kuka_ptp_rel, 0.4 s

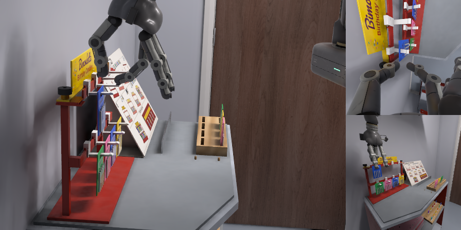R joints -62 53 -69 95 37 58 160, 703 135 343, 34 -11 -93, -90 24 -36, 16, tips 0 -21 176, 30 124 157, 0 18 178, -30 124 157. Torso joints 922. Base. Camera 775 1270 564, -17 -95 -27, -99 17 4

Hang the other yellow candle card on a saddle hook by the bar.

PTP_REL {A1 -4.81, A2 -3.87, A3 -3.65, A4 10.09, A5 1.37, A6 -1.54, A7 -5.04}
GRIP(15.4)
